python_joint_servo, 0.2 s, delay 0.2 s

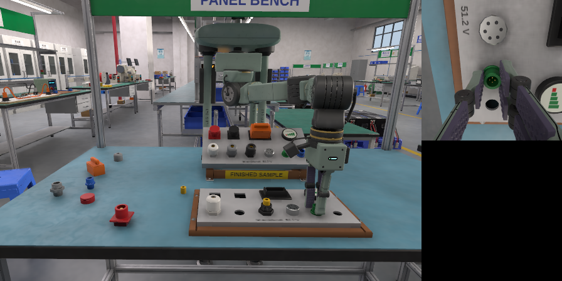R joints -36 97 92 52 84 92 74, 893 118 49, 0 0 -100, -100 0 0, 18. Torso joints 598. Base. Camera 1428 -127 336, -97 1 -26, 0 100 1
arm.servo_j([-0.626, 1.686, 1.611, 0.900, 1.459, 1.609, 1.299])
arm.gripper.move(0.018)
torso.move(0.598)
base.move(0.000, 0.000, 0.000)

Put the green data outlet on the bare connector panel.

arm.servo_j([-0.620, 1.687, 1.610, 0.887, 1.456, 1.613, 1.305])
arm.gripper.move(0.029)
